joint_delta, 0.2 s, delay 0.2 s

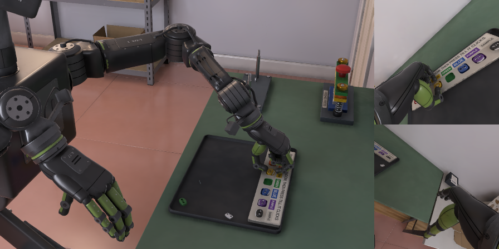R joints 114 72 -75 127 -92 95 -125, 384 -274 211, 0 0 -100, 100 0 0, 96, tips 15 -12 123, 21 106 124, 4 106 125, -13 107 122, -28 104 102. L joints 94 46 -100 93 59 -60 60, 599 224 9, 3 1 -100, -100 -3 -3, 7, tips 18 -31 106, 18 -63 108, 6 -43 73, -10 -40 66, -22 -40 58. Torso joints 246. Base. Camera 745 -843 789, -28 81 -52, 94 33 0

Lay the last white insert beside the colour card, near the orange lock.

L510496507511506486498503t500502500i500498500m500500501r500500500l500500500 B500500500
